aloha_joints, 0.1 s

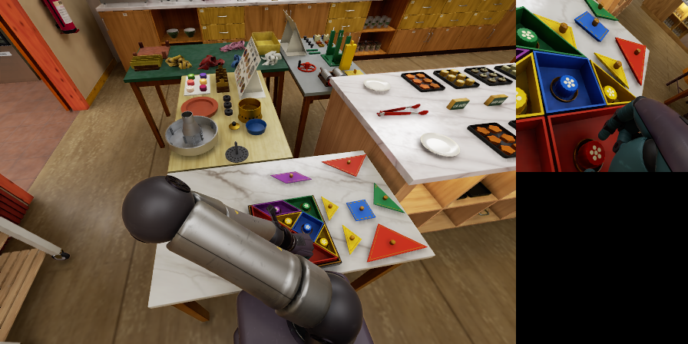R joints -61 58 -40 141 10 9 109, 278 -44 50, 0 0 -100, 3 -100 0, 23, tips 15 20 125, 15 74 126, 7 43 73, -10 41 64, -21 39 59. Torso joints 723. Base. Camera 18 143 825, 64 -10 -76, -16 -99 0
[-1.069, 1.011, -0.702, 2.465, 0.181, 0.151, 1.896, 0.24, 0.015, 0.020, 0.125, 0.015, 0.074, 0.126, 0.007, 0.043, 0.073, -0.010, 0.041, 0.064, -0.021, 0.039, 0.059, 0.723, 0.000, 0.000, 0.000]

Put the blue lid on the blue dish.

[-1.122, 0.930, -0.787, 2.490, 0.150, 0.217, 1.869, 0.25, 0.015, 0.020, 0.125, 0.015, 0.074, 0.126, 0.006, 0.043, 0.074, -0.010, 0.041, 0.065, -0.021, 0.039, 0.060, 0.723, 0.000, 0.000, 0.000]
